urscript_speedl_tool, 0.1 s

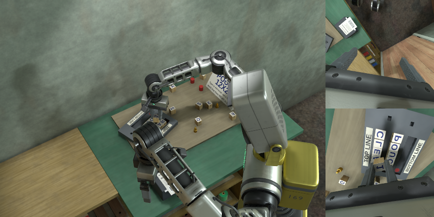R -83 1351 1190, 1 100 0, -97 1 26, 25. L -70 1005 635, 0 100 0, -23 0 -97, 110. Base. Camera 1453, -3 74 67, 100 4 0

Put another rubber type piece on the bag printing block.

speedl(in_tool([0.087, 0.205, 0.000, 0.00, 0.01, 0.93]), a=5) # right
rq_move(255) # right
speedl(in_tool([0.000, 0.000, 0.000, 0.00, 0.00, 0.00]), a=5) # left
rq_move(0) # left
set_base([0.000, 0.000, 0.00])
